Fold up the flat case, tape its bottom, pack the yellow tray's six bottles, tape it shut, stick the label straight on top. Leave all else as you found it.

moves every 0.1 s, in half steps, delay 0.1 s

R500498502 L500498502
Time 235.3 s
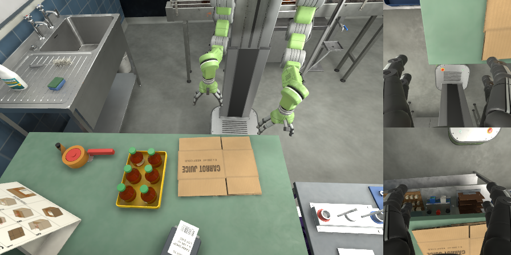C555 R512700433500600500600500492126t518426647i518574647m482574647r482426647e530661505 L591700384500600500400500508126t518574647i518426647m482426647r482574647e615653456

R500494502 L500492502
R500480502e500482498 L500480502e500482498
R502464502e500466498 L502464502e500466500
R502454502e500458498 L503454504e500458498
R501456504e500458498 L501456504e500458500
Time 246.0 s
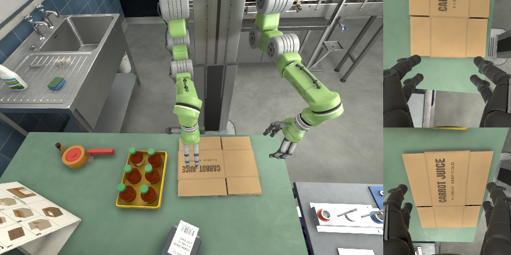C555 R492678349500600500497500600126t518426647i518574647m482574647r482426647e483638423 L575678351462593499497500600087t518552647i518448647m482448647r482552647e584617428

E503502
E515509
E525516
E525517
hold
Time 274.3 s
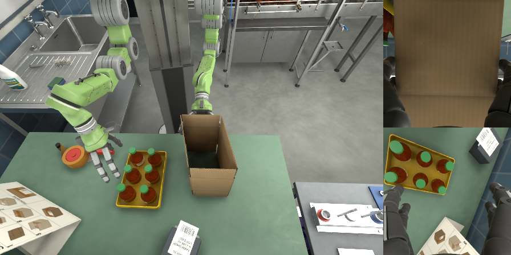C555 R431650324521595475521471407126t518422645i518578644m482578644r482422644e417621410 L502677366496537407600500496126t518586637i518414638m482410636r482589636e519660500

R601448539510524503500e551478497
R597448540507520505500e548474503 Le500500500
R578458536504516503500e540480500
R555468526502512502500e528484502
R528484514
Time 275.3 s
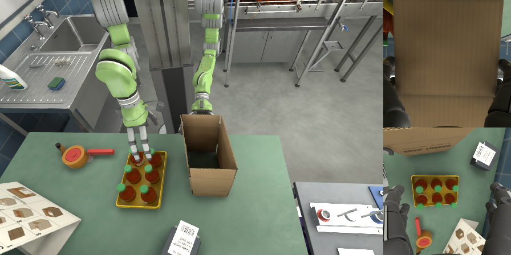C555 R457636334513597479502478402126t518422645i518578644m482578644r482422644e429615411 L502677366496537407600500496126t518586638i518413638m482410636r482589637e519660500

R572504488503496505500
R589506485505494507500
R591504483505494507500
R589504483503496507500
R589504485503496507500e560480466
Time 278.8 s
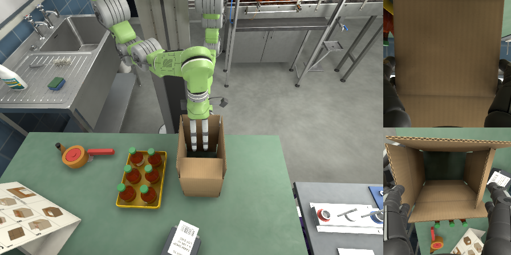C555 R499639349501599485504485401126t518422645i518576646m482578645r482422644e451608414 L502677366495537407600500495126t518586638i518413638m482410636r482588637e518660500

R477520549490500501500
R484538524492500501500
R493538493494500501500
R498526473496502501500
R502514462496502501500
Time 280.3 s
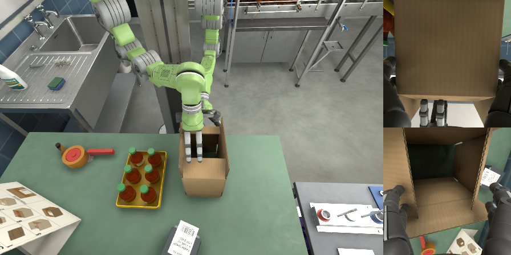C555 R495654339501597477502477403126t518423644i518577645m482578645r482423645e450620409 L502677366496537407600501496126t518586637i518414638m482410636r482588636e518661499

R489536506524506500500
R488536510520508499500t501500500
R486538512516510498500r500502501
R488538512514508500500t501500500
R490532511510506499500t500499500
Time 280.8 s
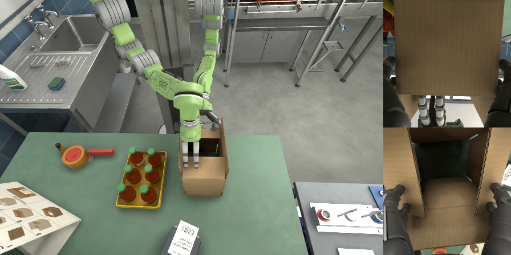C555 R493662340500600497495497400126t519423644i518579644m482579644r482424645e450616404 L502677366496537407600501496126t518586637i518414638m482410636r482588636e519661499

R493526509r500501500
R495520507r500500499
R497516506
R497514506500498500500m500498501r500498500
Rr500497500
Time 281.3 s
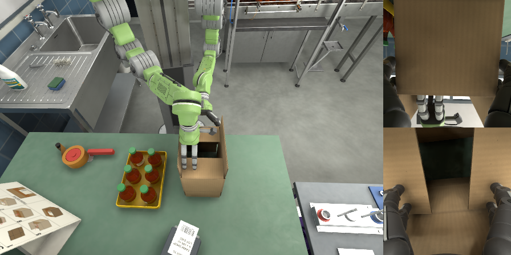C555 R492665341500600500494500400126t519422644i518578644m482579644r482425645e449617404 L502677366496537407600501496126t518586637i518414638m482410636r482588636e519661499

Rt499499500i500499501r500497500
hold
Rm500498501r500498499
Rr500498499 Lt501493504i500518508m500515508r500482509
Rm500498501r500498499 Lt500498501i500506503m500505503r500494504
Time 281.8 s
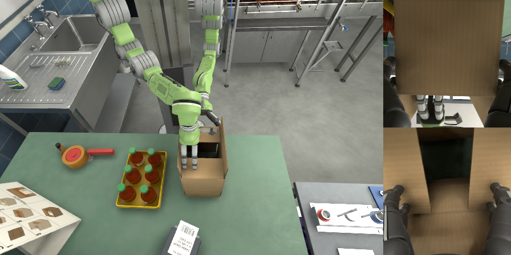C555 R492665341500600499494499400126t518421644i518578644m482579644r482423645e449617404 L502677366496537407600501496126t518586637i518414638m482410636r482588636e519661499

Rt500501500i500498500r500498499 Lt500500499i500499500m500499500r500501500
Rr500498499 Lt500501499i500499499m500499500r500501500
Rm500497501r500498499 Lt500502498i500498498m500498499r500501499
Lt500503498i500498498m500498499r500501499
Lt500507495i500491495m500494496r500506497
L498498502500500500500t500510493i500488493m500491494r500511494
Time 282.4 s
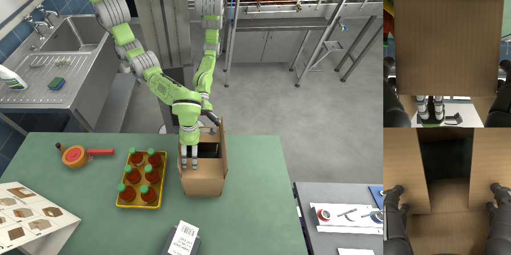C555 R492665341500600499494499400126t518421644i518578644m482578644r482421644e449617404 L502678366496537407600500496126t518591634i518409635m482406634r482593634e519661500

Ri500498502 Lt500509494i500489494
Rt500502501 Lt500506496i500494496r500504497
Lt500503498
Rr500501500
Rm500497502 Lt500501499
hold
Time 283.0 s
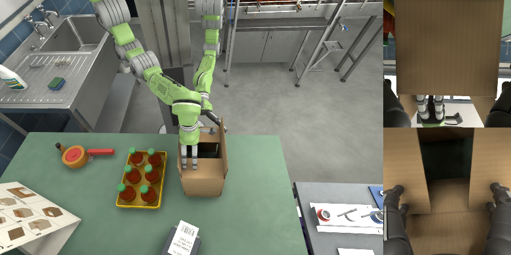C555 R492665341500600499494499400126t518422644i518579645m482578644r482421644e449617404 L502677366496537407600500496126t518600628i518398629m482399629r482602629e519661500

L500498502
Rt500502501 L499498504
Rm500496501r500501501 L499494504
L497466504
Ri500497500 L498434502502500500500
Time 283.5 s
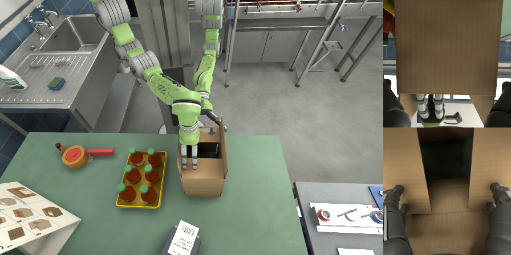C555 R492665341500600499494499400126t518422644i518578645m482578644r482421644e449617404 L502676366496537407600500496126t518601627i518398629m482399629r482602629e519661500

Rr500501501 L498416498504500501500
L497416490508498499500
Rr500502501 L496420475514496498500
L495426467520494499500
Rt500502501m500497502 L489448476516496500500
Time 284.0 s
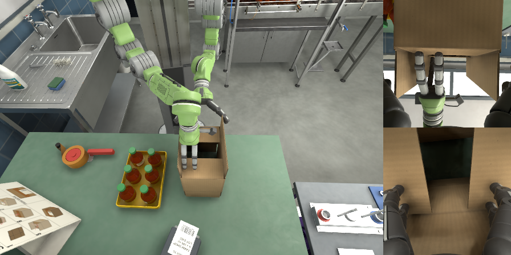C555 R492665341500600500494500400126t518422644i518578644m482578644r482421644e449617404 L502655363498544410600500498126t518601627i518398629m482399629r482602629e516661484

L483474489508498499500
R499508506i500498501 L470492500
L457496502
Rr500502501 L455504502
Ri500499501r500502501 L457510502
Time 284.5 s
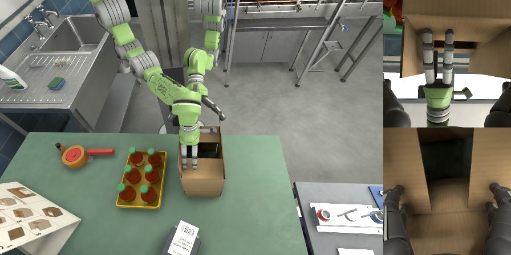C555 R492665341500600500494500400126t518422644i518577644m482578645r482421644e449617404 L495650360499549413600500499126t518601627i518398629m482399629r482602629e516660477

Ri500499502r500502501 L462518500
L466526499
L472534498502502502500
L478536499
Rm500497501 L484538500t502500500
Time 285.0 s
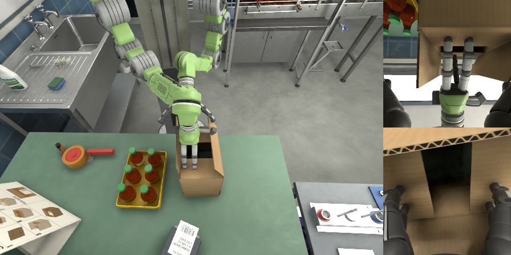C555 R492666341500600499495499400126t518423645i518578645m482578645r482422645e449617404 L487655361500550413600498499126t517601627i518398629m482399629r482602629e516661476

R500504500i500499500 L490540501
R503486490502496500500 L494536501t503499501
R507464479502490500500 L498534502t504499501
R514450474t501500500i500501499m500501499r500501500 L502530500
R524450475t500499499m500502499r500499499 L502524500t505498501
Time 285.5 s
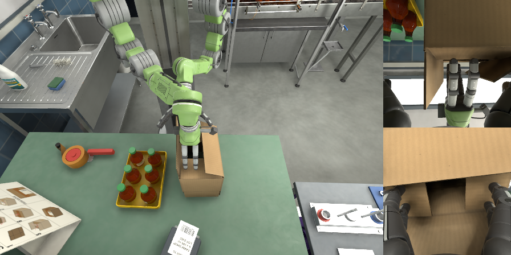C555 R493661338500600500499500400126t518424645i518577645m482575646r482423645e452611400 L486661360501550413600497499126t516602627i518398629m482399629r482602629e517662477

R549468483
R570490490e548476479 L500512502t506498501e503500508
R573516497t500499500e547490485 L501496508499500508500e504494511
R561534501m500501500 L500476516497500508500t503496503i500503502m500503502r500497502e506494515
R538542504e517504496 L499462522493500507500t500491508i500509506m500510506r500490506e510496516
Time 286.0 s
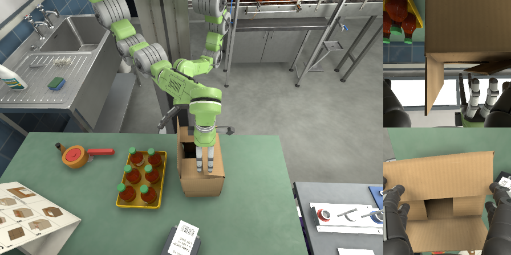C555 R508658334499600501499501400126t518422644i518578645m482577645r482422644e462604394 L486660361501550413600497499126t520601627i518398629m482399629r482602629e518661479

R516544504 L499454524489500504500t498488510i500513508m500513508r500487508
R503538505r500503502 L499452520490500503500t498488510i500512508m500513508r500487508
R499528504m500499500r500504502 L500458514490500503500t499487509i500510507m500511508r500488508
R500520502r500504502e500522502 L501472506492500501500t500488508i500510507m500512508r500488508e503496505
R500514502r500504502e500516500 L502484500t500489507i500514508m500511507r500489507e500500502
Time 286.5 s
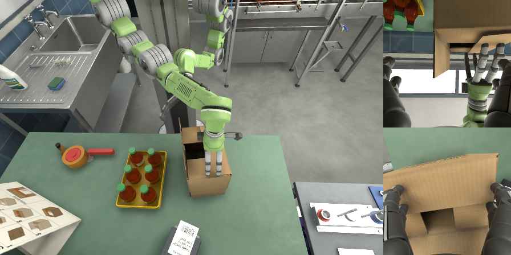C555 R512665334500600500499500400126t519421644i518579644m482578644r482420643e464606394 L486649366499542409600500499126t518582642i518414640m482416641r482584641e520660481

L504492499498500500500t500491505i500515507m500513506r500489506
Rr500504502 L504496499t500492503i500514504m500512503r500489504
Rt500502501 Lt500493501i500511502m500511502r500489502
Ri500499501r500505503 Lt500495500i500511500m500511500r500489501
Lt500496500i500512500m500512500r500488500
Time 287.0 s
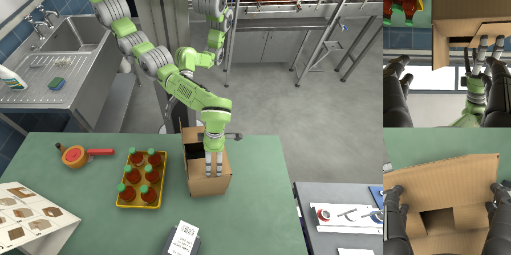C555 R512665334500600500499500400126t518421644i518579644m482578644r482421644e464607394 L487648366499541409600500499121t518570647i518433647m482433647r482568647e520660482

Lt500495500i500511500m500511500r500488500
Rt500502501r500505502 Lt500491500i500512500m500512500r500489500
Lt500490500i500512500m500512500r500489500
Ri500498501r500506502 Lt500491500i500512500m500512500r500488500
Rt500503501 Lt500492500i500512500m500512500r500488500
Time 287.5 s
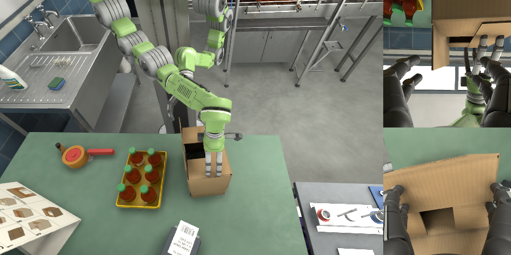C555 R512665334500600500499500400126t518421644i518579644m482578644r482421644e464606394 L487648366499541409600500499092t518558647i518451647m482451647r482551647e520660482

Lt500491500i500512500m500512500r500488500
Lt500491500i500505500m500505500r500490500
Lt500490500i500505500m500505500r500495500
Lt500490500r500497500
Lt500490500
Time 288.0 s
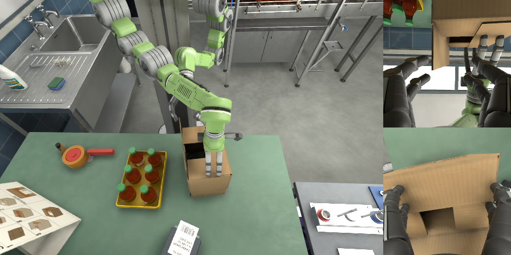C555 R512665334500600500499500400126t518422644i518579644m482578644r482422644e464606394 L487648366499541409600500499067t518545647i518462647m482462647r482538647e520660481

Lt500500499i500505499m500505499r500495499
Ri500497501 Lt500494499i500513498m500513498r500487498
Lt500498500i500502500m500502500r500498500
Lt500492499i500506499m500506499r500494499
Rr500506502 Lt500499500i500493501m500493501r500507501
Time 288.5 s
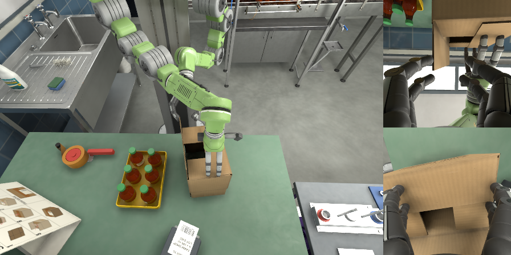C555 R512665334500600500499500400126t518422644i518578644m482578644r482422644e464606394 L487648366499541409600500499051t518536647i518469646m482470646r482531646e520660481

Ri500497501 Li500493501
Li500492501
Li500498500
hold
hold
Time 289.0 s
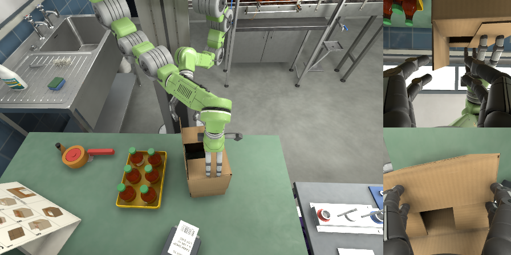C555 R512665334500600500499500400126t518422644i518578644m482578644r482422644e464606394 L487648366499541409600500499056t518535646i518463647m482465647r482536647e520660482

L498500500i500501500
L496500497
hold
Ri500496502r500505502
hold
L500500502
L502500500
L507502497
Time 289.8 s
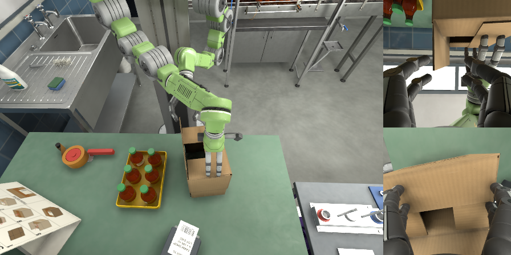C555 R512665334500600500499500400126t518422644i518578644m482578644r482422644e464606394 L487648365499541409600500499056t518536646i518464647m482465647r482536647e520660481

L519500497
Ri500496502 L533498497
Rr500504502 L542500500
L542506500i500505500
R495512503 L538514500i500507499
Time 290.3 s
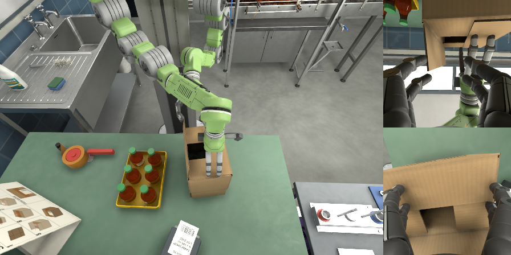C555 R513665334501600500499500400126t519423645i518577645m482578644r482423645e464606394 L495648365499541409600500499062t518536646i518458647m482465647r482536647e519659486

L533522499i500509499
Rt500501500 L528530500i500512499
Rr500503501 L522534499i500514499
L516534500i500514499
Rr500498499 L510532499i500511499
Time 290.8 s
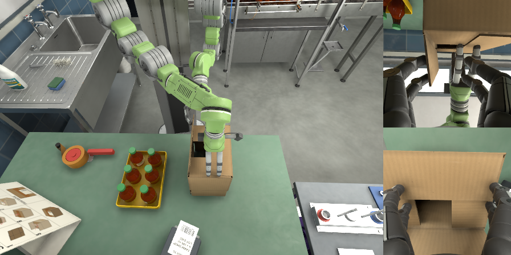C555 R513665334501600500499500400126t519422644i518577645m482578644r482426646e464607394 L502655365499541409600500499057t518536646i518463646m482464647r482536647e518659491

Ri500498501r500496499 L506530501i500510500
Rt499502501 L502528500
R492500501500500502500t499499500i500501500m500502499r500496498 L498524500i500507500
R488480498496500501500 L496516499
R480452497490498501500t499508503i500494502m500495502r500508502 L496506501
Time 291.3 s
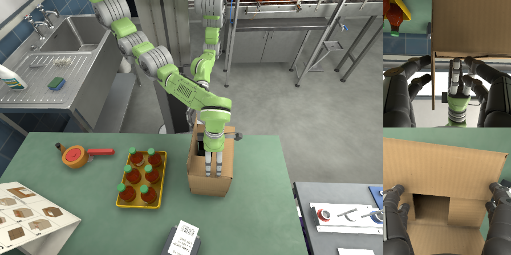C555 R512663334501600499498499400126t519421644i518578645m482579644r482421644e463607394 L502661364499541409600500499052t518536646i518468647m482464647r482536647e518660493

R468426495484498502500t500514503i500489502m500489503r500513503 Li500503500
R448420494482496499500t500514503i500487502r500511503 L495500503502500500500i500502500
R428428496482494495500i500489500m500490501r500509501e454522522 L496500501506500501500i500501500e499498496
R412442495482492495500t500501500i500489500m500489500r500510500 L496500497514500500500e492500473
R404452494482492495500t500501500i500489500m500488500r500511500 L497500493524500500500i500499500
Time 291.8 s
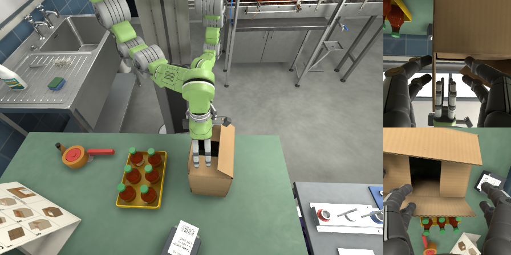C555 R498645331504598483503482402110t519435647i518561647m482564647r482436647e453610401 L502661364499545411600500499052t518536646i518468647m482462647r482536647e517660491

R397472489488494498500t500506500i500489500m500488500r500511500 L499500492533498499500
R389500484496496501500t500509500i500489500m500488500r500511500 L499500490536498499500i500497500
R386526481501498504500t500509500i500489500m500488500r500511500 L497498490538500500500i500496500m500503500
R382544479505500507500t500508500i500489500m500488500r500511500 L499498490540500500500m500502500
R382550481505502507500t500508500i500489500m500488500r500511500e451540493 L499498490540500500500m500501500
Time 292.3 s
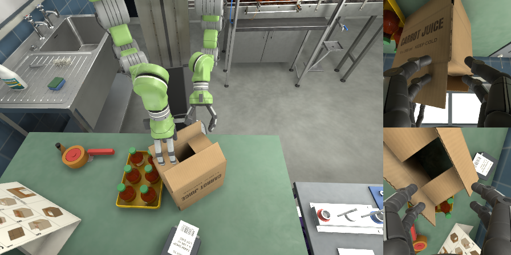C555 R465648325503598479506479402081t519447647i518543647m482545647r482456647e438618403 L502663361499574433600500499055t518536646i518465647m482464647r482536647e513657471

R381550487505502507500t500509500i500488500m500488500r500512500 L499498492540500500500e487468409
R380550495505502507500t500509500i500490500m500489500r500511500 L499498492541500498500
R382550503505502505500t500510500i500502500m500495500r500505500 L499500492541500498500
R381548509505502505500t500509500m500496500r500504500 L501500494535500499500
R381548515507502505500t500511500 L500500498524500500500
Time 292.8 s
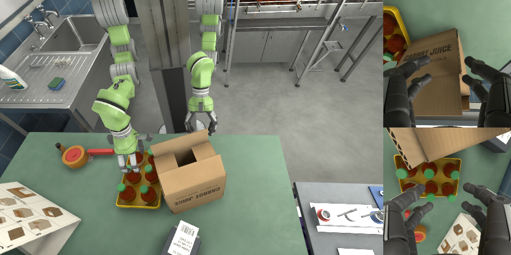C555 R436660324500599484505484401062t519460647i518538647m482534647r482466647e424628405 L502663359499592460600500499056t518536646i518464647m482464647r482536647e510646450

R383546523507502505500t500502499i500490499m500493499r500507499 L500500502512500500500
R386546532506502503500t500508498i500477496m500483496r500517496
R387546538506500503500t500503500i500496500m500501500r500499500e458536524
R388546546508502503500t500503500i500499500m500501500r500499500e460538524 L502500502500500500500e501502496
R393546553508502501500t500500501i500507502m500509502r500491502
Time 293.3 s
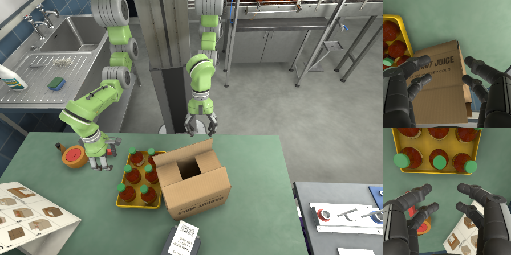C555 R404673333497599490504490401045t519468646i518529646m482527646r482473646e412637412 L502664360499594465600500499056t518536646i518464647m482464647r482536647e510644447

R397544558508502501500
R399544566508502501500
R404542575506502499500i500501500
R411542582506502499500 L501498504
R415542587506502499500
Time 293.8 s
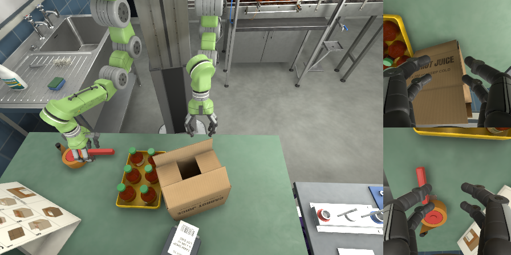C555 R377686352499600496503496400048t519468647i518531647m482532647r482468647e404645424 L502663359499594466600500499056t518536646i518464647m482464647r482536647e510644447

R428536580506502499500
R444528563506500499500
R466518538
R488508516502500500500
hold
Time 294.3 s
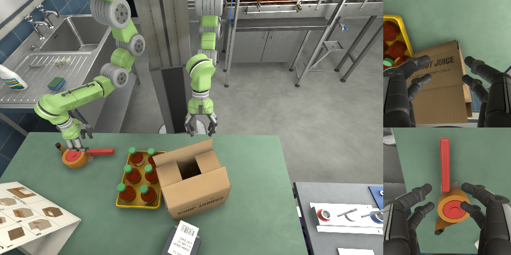C555 R364693365500600500502500400048t519468647i518532647m482532647r482468647e401648430 L502663360500594466600500499056t518536646i518464647m482464647r482536647e510644447

hold
hold
hold
hold
L503498505
hold
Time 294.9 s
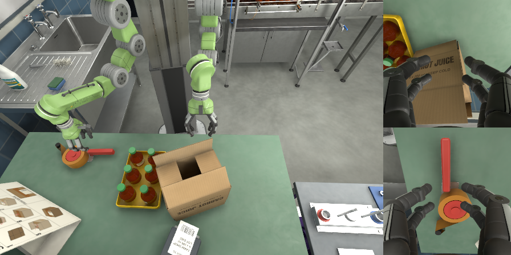C555 R364692365500600500502500400048t519468647i518532647m482532647r482468647e401648430 L502663360500594465600500499056t518536646i518464647m482464647r482536647e510644447

R502498502
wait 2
Lt500506500i500494500m500494500r500506500
Lt500511500i500488500m500488500r500511500
Lt500516500i500484500m500483500r500516500
Lt500516500i500482500m500482500r500518500
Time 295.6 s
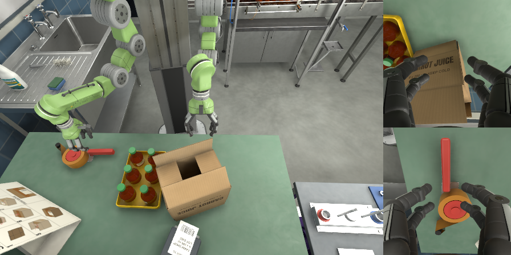C555 R364692365500600500502500400048t519468647i518532647m482532647r482468647e401648430 L502663360500594465600500499075t518546647i518455647m482455647r482545647e510644447

Lt500515500i500481500m500481500r500519500
Lt500518500i500481500m500481500r500519500
Lt500518500i500481499m500481499r500519499
Lt500518497i500482496m500482496r500518496
Lt500515494i500483492m500483492r500517492
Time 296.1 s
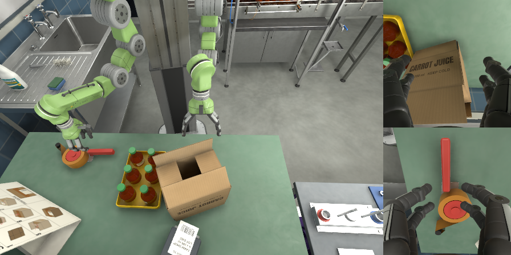C555 R364692365500600500502500400048t519468647i518532647m482532647r482468647e401648430 L502663360500594465600500499126t518573646i518425646m482425646r482574646e510644447

Lt500518489i500483489m500483489r500517489
L508500501498504500500t500516488i500481487m500481487r500520487
L525502498492514501500t500518486i500481488m500482488r500519488
L546506493483528504500
L569508486477542507500m500493495
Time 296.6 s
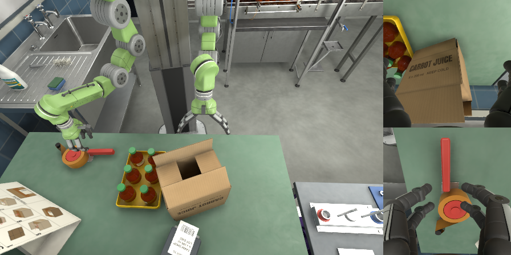C555 R364693365500600500502500400048t519468647i518532647m482532647r482468647e401648430 L507664358494592460599501488126t518599629i518399630m482400630r482601630e512647449

L582510480472550510500
L581512471470554512500t500501499m500499499
L573514460470556512500
L562514448472554514500
L553516439473554516500
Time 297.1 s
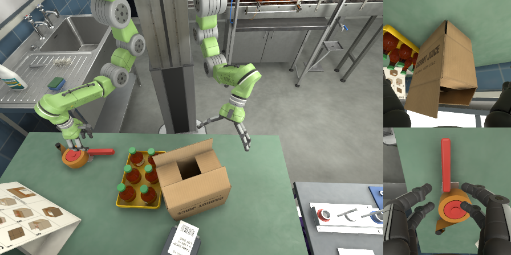C555 R364692365500600500502500400048t519468647i518532647m482532647r482468647e401648430 L525667348461577449581503441126t518601627i518397629m482399629r482603629e523652444

L542516431477554519500
L525516427479554519500
L501518427481552519500
L481518435485546520500
L473512450490536515500
